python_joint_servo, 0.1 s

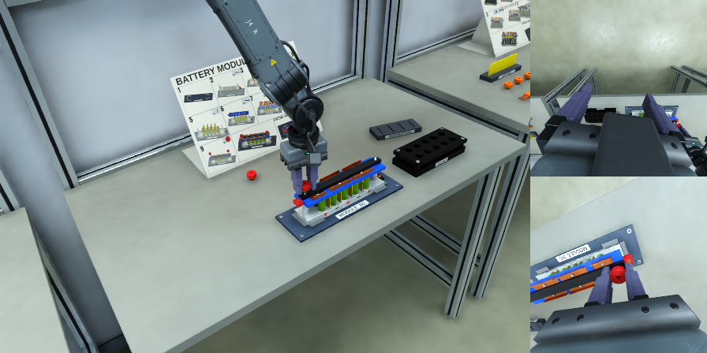R joints -26 89 -62 121 -3 -31 -90, 44 -421 113, -1 0 -100, 2 -100 0, 26. L joints 115 -8 -125 114 -46 9 -152, 318 -39 328, 0 0 -100, 0 -100 0, 94. Torso joints 689. Base. Camera 795 -750 747, -77 24 -59, 35 93 -8
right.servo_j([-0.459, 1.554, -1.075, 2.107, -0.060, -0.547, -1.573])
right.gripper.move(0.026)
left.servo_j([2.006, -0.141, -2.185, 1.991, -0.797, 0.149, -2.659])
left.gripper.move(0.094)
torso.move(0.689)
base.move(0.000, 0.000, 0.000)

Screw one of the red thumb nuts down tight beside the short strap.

right.servo_j([-0.455, 1.533, -1.072, 2.088, -0.066, -0.547, -1.579])
right.gripper.move(0.001)
left.servo_j([2.006, -0.140, -2.185, 1.992, -0.797, 0.149, -2.660])
